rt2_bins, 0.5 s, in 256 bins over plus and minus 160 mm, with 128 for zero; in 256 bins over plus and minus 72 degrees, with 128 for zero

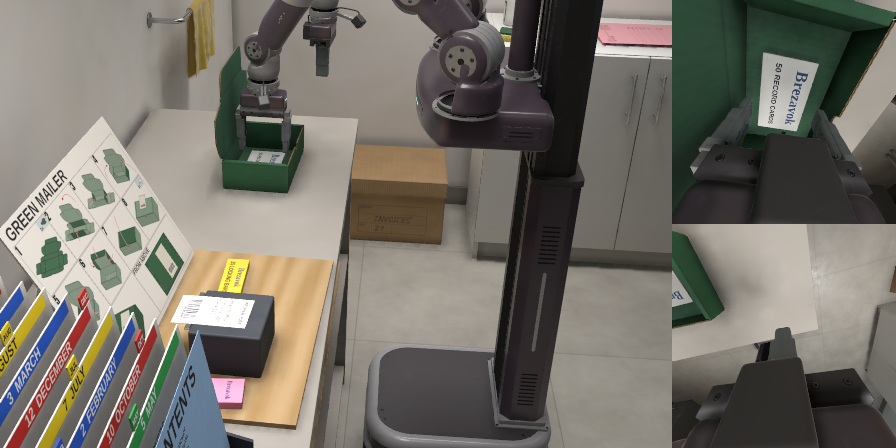R 375 -249 148, 1 0 -100, -7 -100 0, 0. L 481 9 62, 0 0 -100, -100 4 0, 87. Base. Camera 205 1858 881, 5 -88 -48, -100 -7 2

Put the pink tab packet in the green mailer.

0 128 128 128 128 128 128 255 105 171 160 127 128 140 31 128 128 128
